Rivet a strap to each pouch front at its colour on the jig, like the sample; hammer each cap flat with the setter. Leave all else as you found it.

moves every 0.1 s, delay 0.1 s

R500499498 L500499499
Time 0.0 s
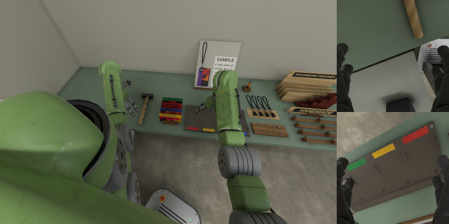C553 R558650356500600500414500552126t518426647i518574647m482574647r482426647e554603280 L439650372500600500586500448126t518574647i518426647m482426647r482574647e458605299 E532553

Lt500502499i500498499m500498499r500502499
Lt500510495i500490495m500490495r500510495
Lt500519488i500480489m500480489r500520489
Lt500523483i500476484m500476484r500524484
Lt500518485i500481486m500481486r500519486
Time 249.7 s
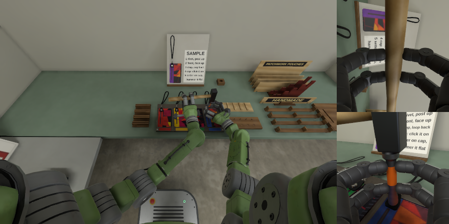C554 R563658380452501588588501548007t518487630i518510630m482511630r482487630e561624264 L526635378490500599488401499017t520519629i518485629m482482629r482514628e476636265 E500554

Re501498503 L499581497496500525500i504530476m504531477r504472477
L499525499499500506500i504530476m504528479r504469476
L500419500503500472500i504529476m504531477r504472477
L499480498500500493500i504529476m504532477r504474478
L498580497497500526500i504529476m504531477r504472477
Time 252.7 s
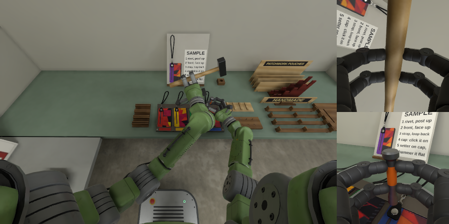C554 R563651379452501588588502548007t518487630i518510630m482511630r482488630e560620261 L526605378490501599457410496017t520518629i518485629m482484629r482516629e479632267 E500554

Li505529476m505531478r505472477
Li505529476m505531478r505472477
R499500499 Li505529476m505531478r505472477
R499506499501500500500 Li505529476m505531478r505472477
R499512499 Li505529476m505531478r505472477
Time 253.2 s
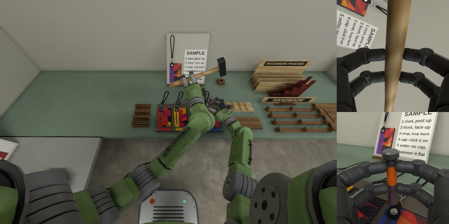C554 R563651380452501588588502548007t518487630i518510630m482511630r482488630e560620261 L526605378490501599457410496017t520518629i518485629m482484629r482516629e479632267 E500554

R499513499501500500500 Li505529476m505531478r505472477
R499511499 Li505529476m505531478r505472477
R499509499 Li505529476m505531478r505472477
R499508498 Li505529476m505531478r505472477
Li505529476m505531478r505472477
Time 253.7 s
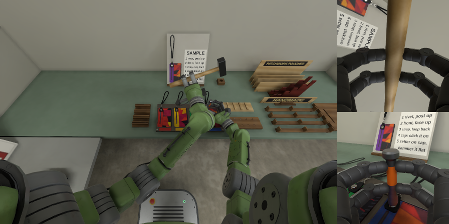C554 R563657380452499588588501548007t518487630i518510630m482511630r482487630e561623263 L526605378490501599457410496017t520518629i518485629m482484629r482516629e479632267 E500554

R498507498 Li505529476m505531478r505472477
Li505529476m505531478r505472477
Li505529476m505531478r505472477
L499501499500500499500i505529476m505531478r505472477
L499511499500500502500i505529476m505531478r505472477
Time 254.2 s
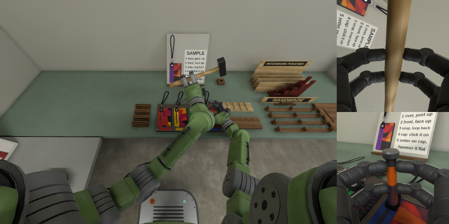C554 R563658380452500588588501548007t518487630i518510630m482511630r482487630e561623264 L526606378490501599457410496017t520518629i518485629m482484629r482516629e479632268 E500554

L499532499499500509500i505529476m505531478r505472477
L499587500498499528500i505529476m505531478r505472477
L499618500497500539500i505529476m505531478r505472477
L499525499499500507500i505530476m505530478r505471477
Ri500486491m500485492 L500417499502500472500i505530476m505530478r505471477
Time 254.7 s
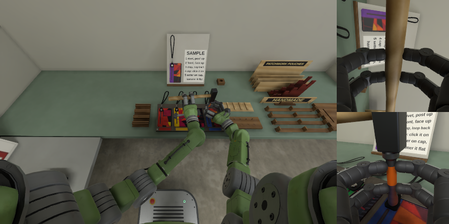C554 R563658380452500588588501548007t518487630i518510630m482511629r482487630e561623264 L526640378489500599495400499017t520517629i518485629m482485629r482517629e476637265 E500554

L500478498500500493500t498481488i505529476m505532477r505473478
L499578498497500525500i505529476m505531477r505472477
L498526499499500506500i505530475m506527478r505469475
L500419501503501472500i505530476m506530478r505472477
L499480499500501493500i505529476m506532477r505474478
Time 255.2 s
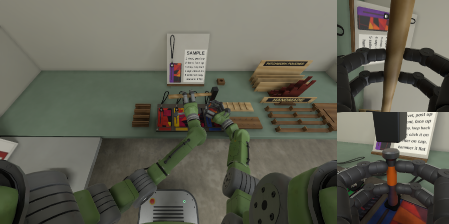C554 R563658380452500588588501548007t518487630i518510630m482510630r482487630e561623264 L526628378489499599482402497017t520518629i518485629m482483629r482515628e476636264 E500554

L498579497497500525500i505530476m506531477r505472477
L498526499499500506500i505530475m506527479r505469476
L500419501503500472500i505529476m506530478r505472477
L500481499500500493500i505529476m506532477r505474478
L499580497497500526500i505529476m506531477r505473477
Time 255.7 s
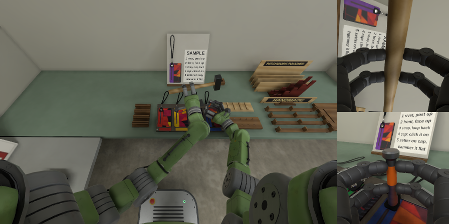C554 R563658380452500588588501548007t518487630i518510630m482510630r482487630e561623264 L527619379489499599472404496017t520518629i518485629m482485628r482517629e477635265 E500554

L498527499499500507500i505530475m506527479r505469476
L500420501503500472500i505529476m506530478r505472477
L499480499500500493500t498481488i506529476m506532478r506473478
L499580497497500526500i506529476m506531478r506472477
L498527499499500507500i505530475m506527479r505469476
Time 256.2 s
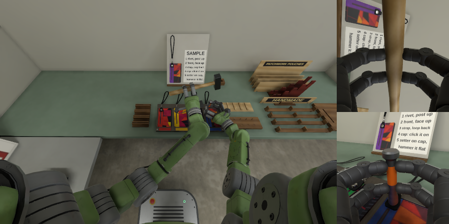C554 R563658380452500588588501548007t518487630i518510630m482511630r482488631e561623265 L526631379489500599485401499017t520518629i518485629m482484629r482516628e477635266 E500554

L500420500503501472500i506529476m506530477r506472477
L499481498500501493500i506529476m506532477r506474478
L499580497497500526500i506529476m506531477r506472477
L498527499498500507500i506530476m506527479r505469476
Rm500485490r500516491 L500420501503500472500i506529476m506531478r506472477
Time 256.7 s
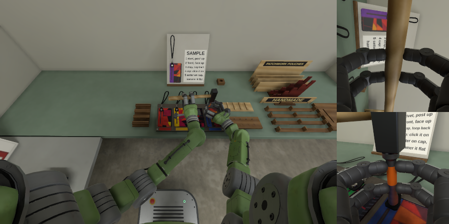C554 R563658380452500588588501548007t518487630i518510630m482510630r482487630e561623265 L526640378489500599494400499017t520517628i518485629m482485629r482517628e476636265 E500554

L499481499500500493500i506529476m506532477r506474478
L499580497497500526500i506529476m506531477r506473477
L498527499499500507500t498482489i506530476m506527479r505469476
L500420501503500472500t498481488i506529476m506530477r506472477
L499481499500500493500i506529477m506532478r506474479
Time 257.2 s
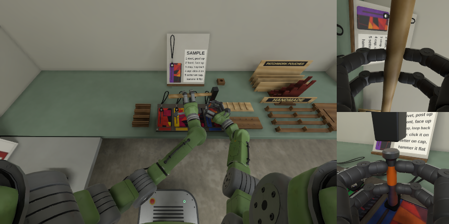C554 R563658380452500588588501548007t518487630i518510630m482510630r482487630e561623264 L527628378489499599482402497017t520518629i518485629m482483629r482515628e476636264 E500554

L499581497497500526500i506530476m506531478r506472477
L498527499499500507500i506530476m506527479r506469476
L500419500503501472500i506529476m506530478r506472477
L499481498500501493500i506529477m506532478r506474478
L498581497496500526500i506529476m506531477r506472477
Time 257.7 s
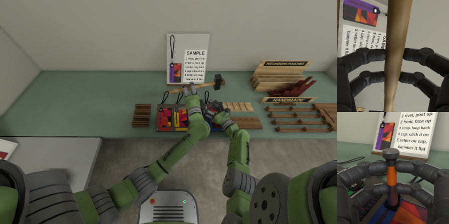C554 R563658380452500588588501548007t518487630i518510630m482510630r482487630e561623264 L527618378489498599472404495017t520518628i518485629m482485628r482517629e477634265 E500554

L498527499498500507500i506530476m506527479r506469476
L500419501503500472500i506529476m506530477r506472477
L499481499500500493500i506529476m506532477r506474478
L499583497497500526500i506530476m506531477r506473477
L498542499499500512500i506530476m506527479r506469476
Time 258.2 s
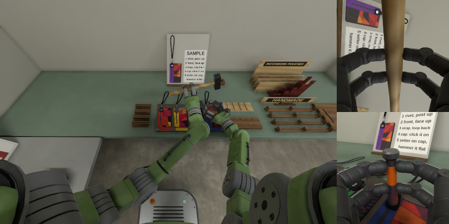C554 R563658380452500588588501548007t518487630i518510630m482510630r482487630e561623265 L526632379489501599485401499017t520518628i518485629m482484629r482516628e477634266 E500554

L500429501503500476500i506529476m506530478r506472477
L499405498502501467500i506529477m506531478r506473478
L499428497502501474500i506529477m506531478r506472478
L498465499501500487500i506530476m506530478r506472477
Li506529477m506530478r506472478
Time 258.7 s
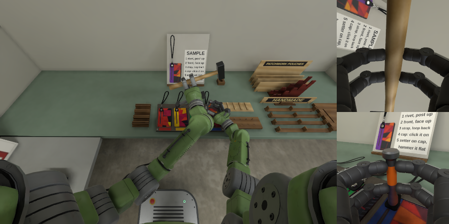C554 R563658380452500588588501548007t518487630i518510630m482510630r482487630e561623264 L527607378490500599458409496017t520518628i518485629m482484629r482516628e478632267 E500554

L499500500500500498500i506529476m506530478r506472477
Li506529477m506530478r506472478
Li506529477m506530478r506472478
R498499498 Li506529477m506530478r506472478
R498491498 Li506529477m506530478r506472478
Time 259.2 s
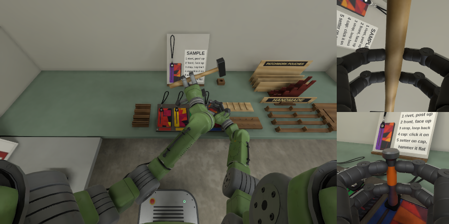C554 R563658380452500588588501548007t518487630i518510630m482510630r482487630e561623264 L526606378490500599457410496017t520518628i518485629m482484629r482516628e479632267 E500554

R499483499 Li506529477m506530478r506472478
R499479499 Li506529477m506530478r506472478
R499484498 Li506529477m506530478r506472478
R499492498 Li506529476m506530477r506472477
R499497499 Li506529476m506530477r506472477
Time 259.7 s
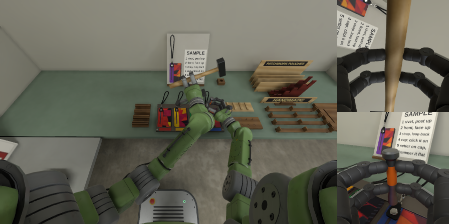C554 R563651380452500588588501548007t518487630i518510630m482510630r482487630e560621261 L526606378490500599457410496017t520518628i518485629m482484629r482516628e478632267 E500554

Li506529477m506530478r506472478
Li506529477m506530478r506472478e503503503
Li506529477m506530478r506472478
Li506529477m506530478r506472477
Li506529477m506530478r506472477
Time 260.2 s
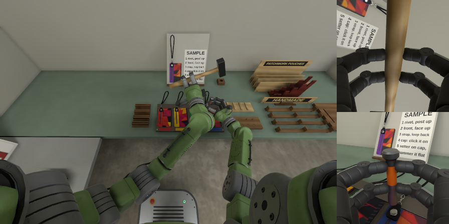C554 R563651379452500588588501548007t518487630i518510630m482510630r482487630e560621261 L526606378490500599457410496017t520518628i518485629m482484629r482516628e478632267 E500554

R499502498 Li506529476m506530477r506472477
R500509498501500500500 Li506529476m506530477r506472477
R500513499 Li506529477m506530478r506472478
R499512499 Li506529477m506530478r506472478
R499510499 Li506529476m506530477r506472477
R499508499 Li506529477m506530478r506472477
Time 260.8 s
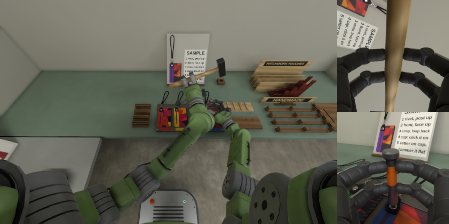C554 R563656379452499588588501548007t518487630i518510630m482510630r482487630e561623262 L526606378490500599457410496017t520518628i518485629m482484629r482516628e478632267 E500554

R499506498 Li506529477m506530478r506472477
Li506529476m506530477r506472477
Li506529476m506530477r506472477
Li506529476m506530477r506472477
Li506529477m506530478r506472478
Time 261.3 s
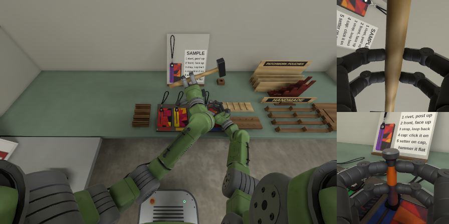C554 R563658380452499588588501548007t518487630i518510630m482510630r482487630e561624264 L526606378490500599457410496017t520518628i518485629m482484629r482516628e479632267 E500554

L500504499500500500500i506529477m506530478r506472478
L501514498499500504500i506529477m506530478r506472477
L501555498498500518500i506529477m506530478r506472477
L501616500496499538500i506529476m506530477r506472477
L499582499497500526500i506530477m506530478r506471477
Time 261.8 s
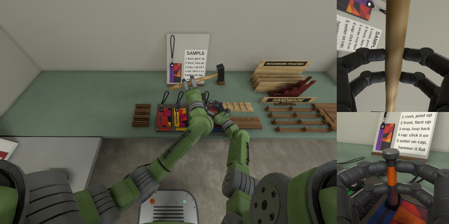C554 R563658380452499588588501548007t518487630i518510630m482510630r482487630e561624264 L527617378490500599469405497017t520518628i518485629m482484629r482516628e477634266 E500554

L499453499502501483500i506529477m506530478r506472477
L499435498501500478500i506530477m506530478r506472477
L499539498498500513500i506529476m506532477r506473477
L499567499497500520500i506530476m506528478r506469476
L499455501502500484500i506530477m506529478r506470477
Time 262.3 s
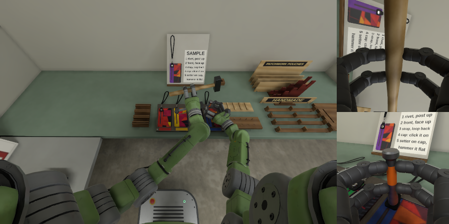C554 R563658380452499588588501548007t518487630i518510630m482511630r482487631e562624265 L527633378489501599487401499017t520518628i518485629m482485629r482517628e477636266 E500554

L500436500502500478500i506529477m506530478r506472477
L499541498499500513500i506529477m506532477r506473478
L498569498497500521500i506530476m506528478r506469475
L499457500501501484500i506530477m506529478r506470476
L500437499502501478500t498481488i500529479r500472480
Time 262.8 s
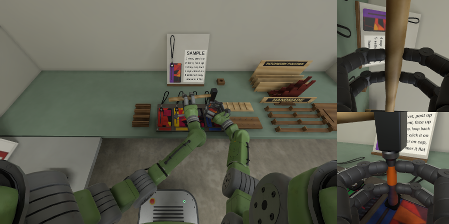C554 R563658380452499588588501548007t518487630i518510630m482510630r482487630e561624264 L527638378489500599493400499017t520518628i518485629m482484629r482516629e476637265 E500554

L499543497499500514500
L498571498497500521500i500530478m500528479r500470478
L499458500501500484500
L500437500501500479500
L500543498498500515500t499481487m500532477r500474480
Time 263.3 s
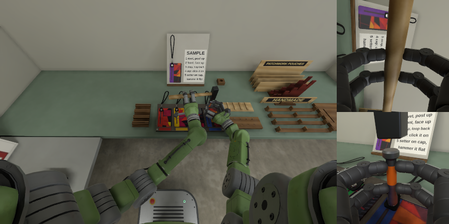C554 R563658380452499588588501548007t518487630i518510630m482510630r482487630e561624263 L527628378489500599480402498017t520518629i518485629m482482630r482514629e476635265 E500554

L498571498497500521500i500530477m500528478r500470477
L499458499502501484500
L499439499502500479500m500531477r500473479
L499545498498500514500
L498579498496500524500t501481488m500528479r500470478
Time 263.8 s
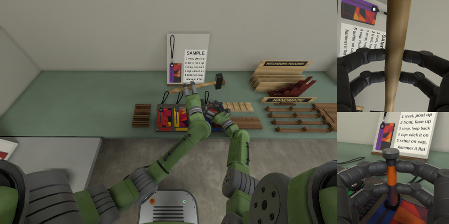C554 R563658380452499588588501548007t518487630i518510630m482510630r482487630e561624264 L527620378489499599474404496017t518517628i518485629m482485629r482517629e477634265 E500554

L498480499501500492500
L499412499502500470500
L499412498502501470500t502481487m500533477r500475481
L499449498501500480500
L499478500
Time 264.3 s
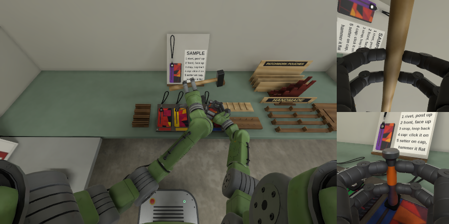C554 R563658380452499588588501548007t518487630i518510630m482510630r482487630e561624264 L527611378490501599463407497016t517517629i518485630m482482629r482514629e478633267 E500554

hold
hold
hold
R498495499t500507496i500486490r500516492 Lt502481486i499530475m499532477r499474480
R498486499e498494496
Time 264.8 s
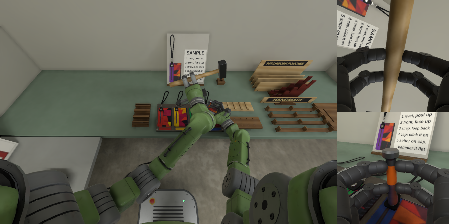C554 R563658380452499588588501548007t518487630i518510630m482510630r482487630e561624264 L527606378489501599457410496016t517517629i518485630m482482629r482514629e479632267 E500554

R499480499e498490497 Li499530475m499532478r499474480e499502501
R499482498e498492498 Lt501481487i499529475m499532477r499474480
R499489498 Li499530475m499532477r499474480
R499493499501500500500 Li499529475m499532477r499474480
Lt500481488i499529476m499532478r499474480
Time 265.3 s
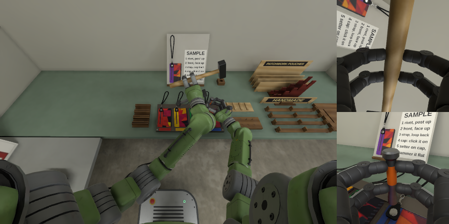C554 R563651379452499588588501548007t518487630i518510630m482510630r482487631e560621261 L527607377489501599457410496017t518518629i518485630m482483629r482515629e479632267 E500554

R499499499 Li499529476m499531478r498474480
Li499529476m498531478r498474480
Li498529476m498532478r498474480
R498499498 L497498498i498529476m498532478r498474480
R491499498 L490498496500499498500i498529476m498531478r498474480
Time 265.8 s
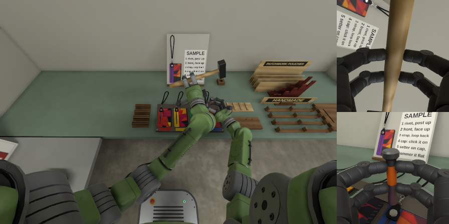C554 R563651379452499588588501548007t518487630i518510630m482510630r482487631e560621261 L527607377489501599458410496017t518518629i518485630m482483629r482515629e479632267 E500554

R481499499500499500500 L482498495500498498500i498529476m498531479r498473480
R470499499 L471498493500496498500i498529476m498531479r498473480
R463498499500499500500 L463498491500494498500i498529476m498531479r498474480
R461499498500498500500 L461498490500494498500i498529476m498531479r498474480
R465499498500498499500 L464498491500495498500i498529476m498531479r498474480
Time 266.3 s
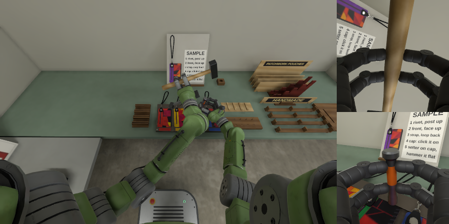C554 R551652379451499587587501549007t518487630i518510630m482510630r482487631e556622258 L515607375484501599458410494017t518518629i518485630m482483629r482515629e473635263 E500554

R474499499 L473498493500496498500i498529476m498531479r498473480
R482499499500499500500 L482499496500497498500i498529476m498531479r498473480
R491499499 L491499497i498529476m498531479r498474480
L497498498500499499500i498529476m498531479r498473480
Li498529476m498531479r498473480
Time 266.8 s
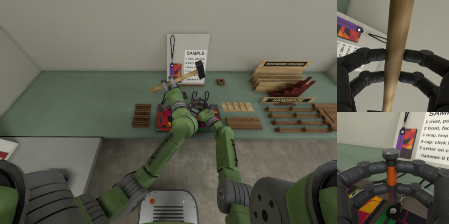C554 R539652379449500586586501551007t518487630i518510630m482510630r482487631e554622256 L503607372478502598457410492017t518518629i518485630m482483629r482515629e468636260 E500554

Li498529476m498531479r498473480
Li498529476m498531479r498473480
Li498529475m498531478r498473479
R499500499 Li498529475m498531478r498473479
R499506499 Li498529476m498531479r498473480
R498512498 Li498529476m498531479r497473480
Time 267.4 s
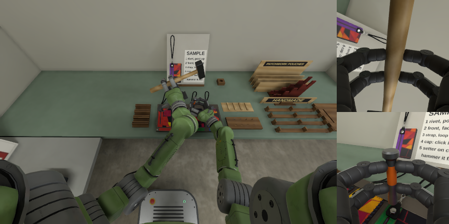C554 R539652379449499586586501551007t518487630i518510630m482510630r482487631e554623256 L503607372478502597458410492017t518518629i518485629m482483629r482515629e468636260 E500554

R498512498 Li498529476m497531479r497473480
R499510499 Li498529475m497531479r497473479
R499508499e502501507 L499499498501500498500i498529475m497531479r497473479
R499508498 Li497529475m497531479r497473479
R499506498 Li497529475m497531479r497473479
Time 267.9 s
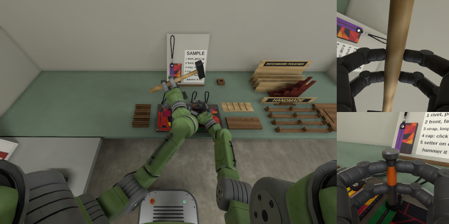C554 R538658380449499586586501551007t518487630i518510630m482510630r482487631e554625258 L503607372477502597458410492017t518518629i518485629m482483629r482515629e468636260 E500554

Li497529475m497531479r497473479
Li497529475m497531479r497473479
Li497529475m497531479r497473479
L500500500i497529475m497531479r497473479
L500507501499500502500i497529475m497531479r497473479
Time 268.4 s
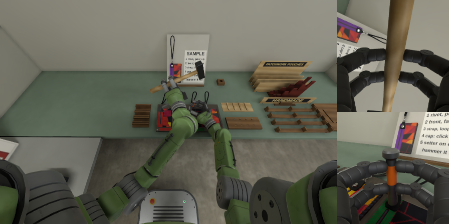C554 R539658380449499586586501551007t518487630i518510630m482510630r482487631e555625259 L503607373478502597458410492017t518518629i518485629m482483629r482515629e468637260 E500554

L500526502498499508500i497529475m497531479r497473479
L500583502494499527500i497529475m497531479r497473479
L500617501491500538500i497529475m497531479r497473479
L499525499498501507500i497529475m497530480r497472479
L500418499507501472500i497529475m497530479r497472478
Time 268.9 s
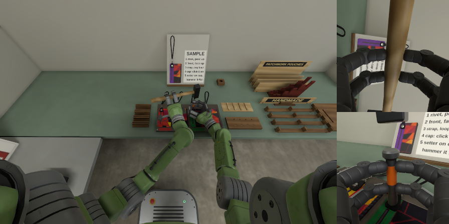C554 R539659380449499586586501551008t518487630i518510630m482510630r482487631e555625259 L503639374476502597494400500017t518518629i518485629m482484629r482516629e465640257 E500554

L500479498501500493500i497529475m497532478r497474480
L499578498493500524500i497529475m497531478r497473478
L499523500498500505500i497530475m497527480r497469477
L499419501507500473500t501481488i497530475m497530479r497472478
L499480498501500494500i497529475m497532478r496474480
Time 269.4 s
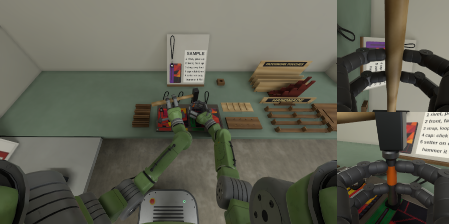C554 R539659380449499586586501551007t518487630i518510630m482510630r482487631e555625259 L503635374476502597488401499017t518518629i518485629m482482630r482514629e465640257 E500554

L499579497494500525500t501481487i497530475m496532478r496473479
L499524499498500506500t503481485i497530475m496528480r496470478
R499504499 L500420500506500473500i497530475m496531479r496473479
L500481499501500493500i496529475m496533478r496475480
L500579498494500525500i496530475m496532478r496474479
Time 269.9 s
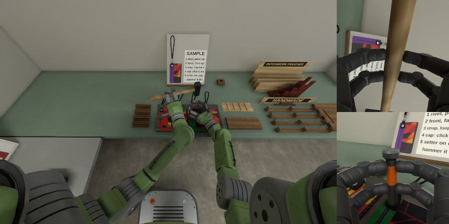C554 R539659380449499586586501551007t518487630i518510630m482510630r482487631e555625259 L503622373476501597475403495017t517518628i518485630m482482630r482514629e466638258 E500554

L499525499498500506500i496530475m496528480r496470477
L499420500507501473500i496529475m496530478r496473478e506494507
L499481498501500494500i496529475m496533478r496475480e500501500
L499579497493500525500i496529475m496532478r496474479
L499525499498500506500i496529476m495527481r496470478
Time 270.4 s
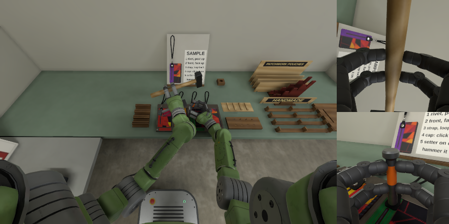C554 R539658380449499586586501551007t518487630i518510630m482510630r482487631e555625259 L503624374476501597478403496017t517518628i518485629m482486629r482517629e466639258 E500554

L500420501507500473500i496529476m495530479r496472479
L500481499501500493500i496529476m495532478r495474480
L499579498494500525500i496529475m495532478r495474479
L499525499498500506500i496530476m495527481r495470478
L500420500506501473500i495529476m495530479r495473479
